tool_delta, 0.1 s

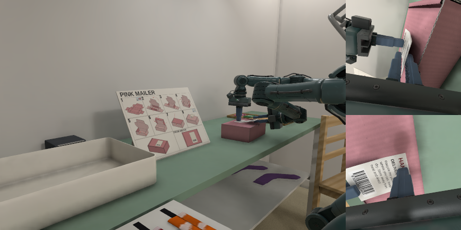R 364 243 1312, -1 100 0, -77 0 64, 0. L 439 235 1252, -75 21 63, 16 98 -13, 10. Base. Camera 331, 0 17 99, 100 0 0

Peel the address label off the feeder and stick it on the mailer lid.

R500500506501500500503 L500498499500500500503 B500500500
